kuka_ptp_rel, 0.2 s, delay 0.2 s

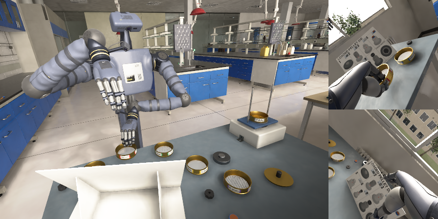R joints 82 50 -55 109 -116 97 -132, 556 -234 402, 0 0 -100, 100 0 0, 96, tips 15 -12 123, 21 106 124, 4 106 125, -13 107 122, -28 104 102. L joints 47 6 -102 112 -9 -74 76, 334 -171 80, 25 -21 -95, -72 61 -32, 0, tips 16 -39 124, 21 -55 126, 4 -51 124, -12 -50 122, -28 -57 109. Torso joints 722. Base. Camera 1094 -362 574, -80 47 -38, 52 85 -5

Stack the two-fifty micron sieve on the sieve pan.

R: PTP_REL {A1 0.04, A2 -0.02, A3 0.01, A4 0.02, A5 0.01, A6 0.05, A7 0.03}
L: PTP_REL {A1 4.15, A2 5.13, A3 2.80, A4 6.24, A5 5.27, A6 0.62, A7 -2.30}
L: GRIP(0.1)
